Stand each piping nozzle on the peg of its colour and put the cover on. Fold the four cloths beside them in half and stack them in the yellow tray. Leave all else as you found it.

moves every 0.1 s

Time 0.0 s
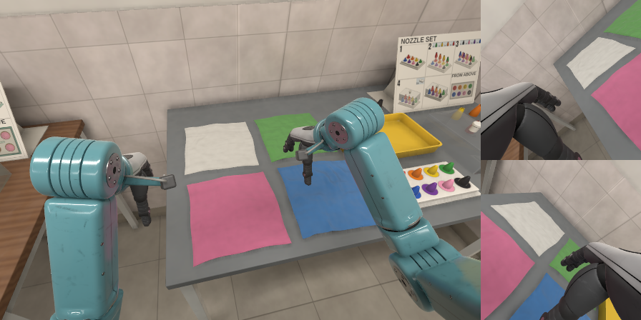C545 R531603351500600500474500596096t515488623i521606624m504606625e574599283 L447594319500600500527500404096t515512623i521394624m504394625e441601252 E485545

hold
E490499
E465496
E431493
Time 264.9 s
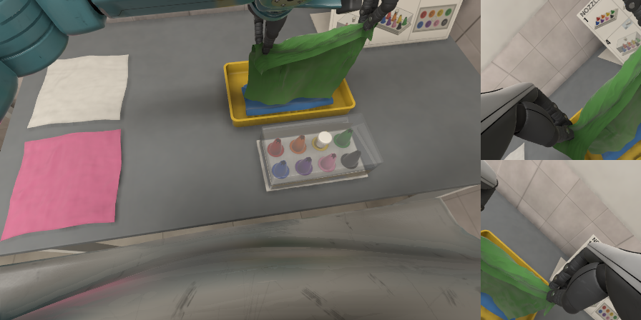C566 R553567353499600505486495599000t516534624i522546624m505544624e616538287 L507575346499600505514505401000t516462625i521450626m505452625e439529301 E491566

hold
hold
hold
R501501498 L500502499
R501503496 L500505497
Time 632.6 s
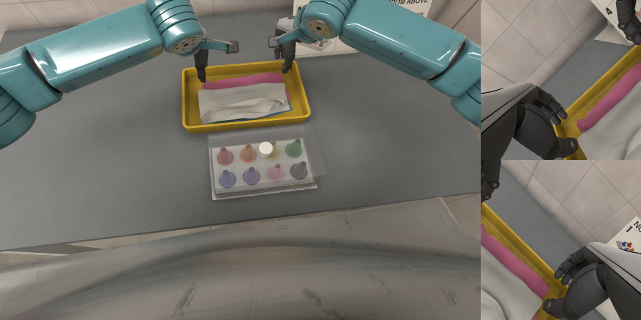C566 R521603366499600499483501598035t515522624i522572626m504572626e588561304 L472603358500600500510500400033t515477624i521429625m504429625e413555293 E491566

R502494507 L498496509
R501497504501500500500 L499498505
hold
hold
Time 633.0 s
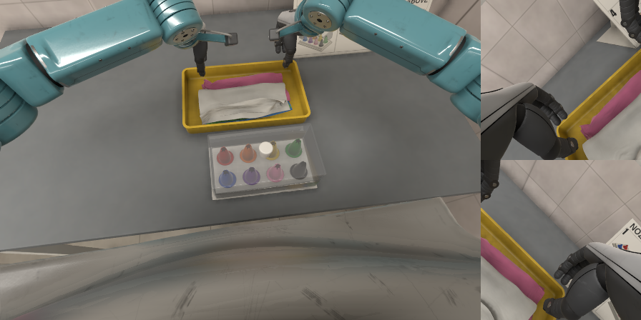C566 R522602368500600500483500599035t515522624i522572626m504572626e588560304 L471602361500600500510500400033t515477624i521429625m504429625e414554293 E491566

hold
R498504495501501500500t500503500i500497500m500497500 L500504494501500500500t500498500i500502500m500502500
R495508490502501501500t500506499i499496499m500498499 L500508489502500499500t500495499i500503499m500502499e491504496
R492512484502501502500t500503500i500497500m500497500 L500512483503500498500t500498500i500502500m500502500
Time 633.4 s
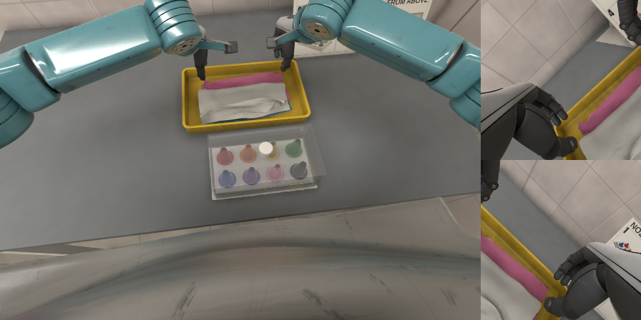C566 R520604366499600502484497599029t515525624i521569625m504570625e588562303 L471604358501600502510502401029t515475624i521431625m504430625e412555293 E491566

R490515481503501503500t500505499i500496499m500498499e504509493 L500515480504500498500t500495500i500503500m500502500
R489516480503502503500t501510498i500493498m500496499 L501517478504499498500t501490498i500506499m500504499
R489517480503502503500t500499500i500501500m500499500 L501518478504499498500t500499500i500501500m500501500
R490518480503502503500t500496501m500501501 L500519480504499498500t500504500i500498500m500499500
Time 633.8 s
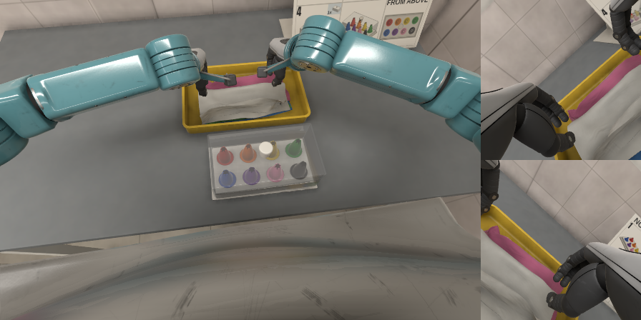C566 R516610358495600506487493599020t516531623i521564624m504567624e589566300 L472610350503600508511507401019t516468623i521435624m504433625e407561288 E491566

R491520482503502503500 L500520482503500499500t499507502i500496501
R494520489502501501500 L500520488502500500500t500504501
R497520495501500500500 L500519494
R499516498 L500516498e501504498
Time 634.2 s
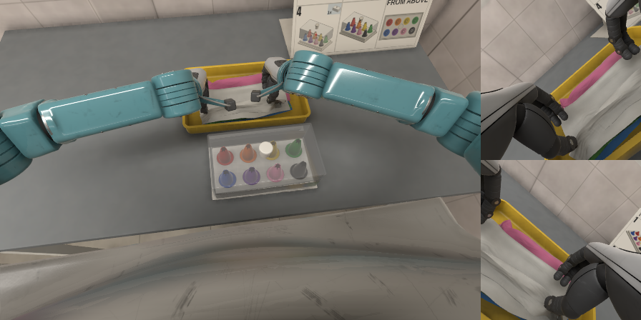C566 R514618353493599510489490599029t515525624i521569625m504569626e589572297 L472618345504599511512511401029t515475624i521431625m504431625e405566284 E491566

R500512499 L501511499
R500506500 L500505500
L500502500
hold
hold
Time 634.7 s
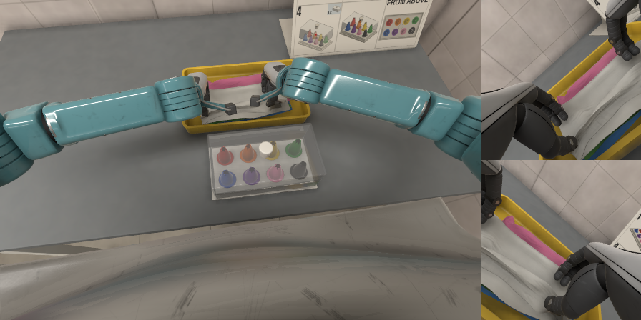C566 R513621353493599510489490599029t515525624i521569625m504569626e588573296 L472621345504599511511511401029t515475624i521431625m504431625e406567284 E491566

R500505500 L500505500
R500510500 L500510500
R500513500 L500513500
R500511500 L500512500
